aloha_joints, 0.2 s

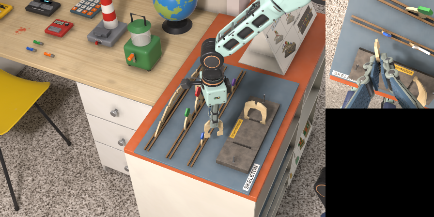R joints -6 34 11 104 -8 43 -17, 505 118 148, 0 0 -100, 61 -79 0, 6. Torso joints 366. Base. Camera 106 1025 1277, 37 -58 -73, -88 -46 -9
[-0.099, 0.592, 0.184, 1.811, -0.148, 0.754, -0.294, 0.04, 0.366, 0.000, 0.000, 0.000]

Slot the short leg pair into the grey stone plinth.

[-0.118, 0.556, 0.145, 1.891, -0.115, 0.708, -0.166, 0.00, 0.366, 0.000, 0.000, 0.000]
